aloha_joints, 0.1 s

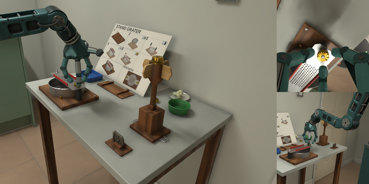R joints -17 10 89 11 -61 164, 485 143 101, 0 0 -100, -85 -52 0, 40, tips 0 -28 153, 25 14 152, -25 14 152. Torso joints 798. Base. Camera 455 -629 411, 31 85 -42, 95 -31 7
[-0.300, 0.182, 1.554, 0.183, -1.059, 2.859, 0.27, 0.000, -0.028, 0.153, 0.025, 0.014, 0.152, -0.025, 0.014, 0.152, 0.798, 0.000, 0.000, 0.000]

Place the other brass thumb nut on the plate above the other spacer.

[-0.283, 0.235, 1.532, 0.180, -1.090, 2.866, 0.31, 0.000, -0.031, 0.153, 0.027, 0.015, 0.152, -0.027, 0.015, 0.152, 0.798, 0.000, 0.000, 0.000]
